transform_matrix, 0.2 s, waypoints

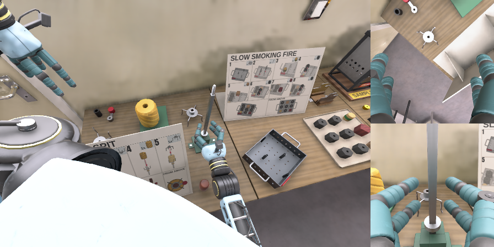R 421 134 151, 73 69 0, 69 -73 1, 34, tips 19 -25 130, 19 25 131, -19 25 131, -19 -25 131. L 199 521 387, 0 0 -100, 0 -100 0, 112, tips 19 66 131, 19 -66 131, -19 -66 131, -19 66 131. Base. Head 32 57. Camera 110 39 674, 46 28 -84, 52 -85 0
right matrix: -0.002 0.688 0.726 0.421 0.006 -0.726 0.688 0.134 1.000 0.006 -0.003 0.151; gripper: 0.034; thumb: 0.019 -0.025 0.130; index: 0.019 0.025 0.131; middle: -0.019 0.025 0.131; ring: -0.019 -0.025 0.131
left matrix: 1.000 0.000 -0.002 0.199 0.000 -1.000 -0.002 0.521 -0.002 0.002 -1.000 0.387; gripper: 0.112; thumb: 0.019 0.066 0.131; index: 0.019 -0.066 0.131; middle: -0.019 -0.066 0.131; ring: -0.019 0.066 0.131
base: 0.000 0.000 0.000
head: 0.551 0.999

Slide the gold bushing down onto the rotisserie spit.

right matrix: -0.001 0.688 0.726 0.421 0.006 -0.726 0.688 0.134 1.000 0.006 -0.003 0.151; gripper: 0.035; thumb: 0.019 -0.026 0.131; index: 0.019 0.026 0.131; middle: -0.019 0.026 0.131; ring: -0.019 -0.026 0.131
left matrix: 1.000 0.000 -0.001 0.199 0.000 -1.000 -0.001 0.521 -0.001 0.001 -1.000 0.387
head: 0.550 0.997
